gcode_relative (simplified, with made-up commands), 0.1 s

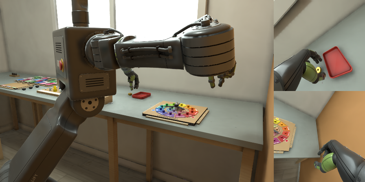R 426 -309 222, 1 0 -100, 100 0 1, 13, tips 15 27 124, 15 67 125, 7 44 74, -10 40 66, -22 39 60. L 471 410 64, 0 -1 -100, -84 -54 0, 40, tips 15 -19 124, 24 -74 125, 6 -75 125, -10 -40 66, -21 -39 60. Base. Camera -198 -805 372, 48 84 -23, 87 -50 0

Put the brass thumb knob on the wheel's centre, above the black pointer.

T1 G91 G1 X0.0 Y0.0 Z0.0 A0.0 B0.0 C0.0 S12.8
T2 G91 G1 X-2.8 Y11.3 Z-4.2 A0.1 B0.1 C2.4 S40.7
